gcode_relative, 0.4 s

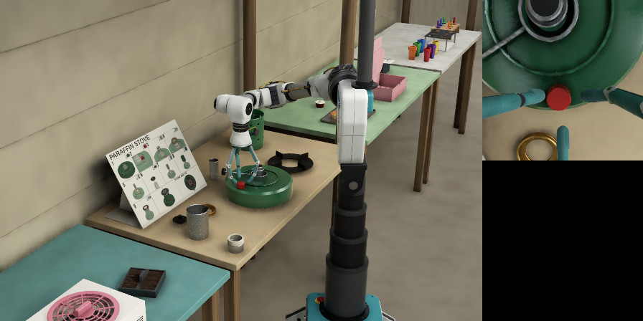R 414 -108 111, 0 0 -100, -30 95 0, 48, tips 0 -31 199, 26 15 199, -26 15 199. Base. Camera 224 2325 1288, 7 -91 -41, -100 -7 -1

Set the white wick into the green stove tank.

G91 G1 X-1.1 Y78.4 Z15.2 A-0.1 B-0.2 C16.6 S65.5
M100 (thumb) 0.0 -3.4 0.8
M100 (index) 3.3 1.6 1.0
M100 (middle) -3.7 1.2 0.1
